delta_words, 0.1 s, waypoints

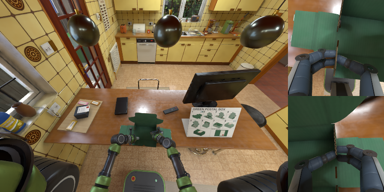R 116 894 370, 3 72 70, 100 0 -5, 0, tips 0 -7 129, 12 8 131, -12 8 130. L -101 881 309, 2 92 40, 100 0 -5, 0, tips 0 7 127, 12 -7 129, -12 -7 130. Base. Camera 927, 0 74 68, 100 0 0

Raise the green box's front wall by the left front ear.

R down 4 away 1 tipaway 0 open 1t500506497i500496499m500495497 L right 2 down 6 away 16 tipnear 24 tipleft 1t500484489i500514493m500514491 B500500500
